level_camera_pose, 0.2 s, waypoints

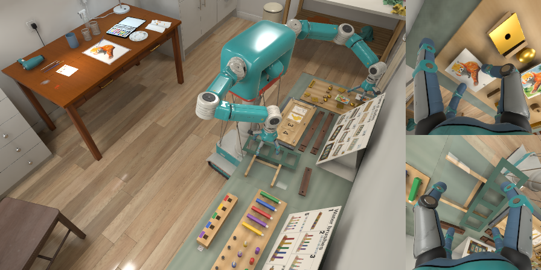R 268 1085 830, -1 100 0, 68 1 73, 118, tips 0 -66 123, 67 0 123, 0 66 123, -66 0 123. L 965 1215 1302, 0 100 1, -56 1 -83, 42, tips 0 28 122, 84 0 118, 0 -28 122, -87 0 116. Base. Camera 1246, -3 77 64, 100 4 0
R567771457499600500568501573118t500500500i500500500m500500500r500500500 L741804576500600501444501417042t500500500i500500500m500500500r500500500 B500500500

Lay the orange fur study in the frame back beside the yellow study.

Ri499500500r501500500 L741803575500600501444501417027t500498500i499500501m500505498r501500501
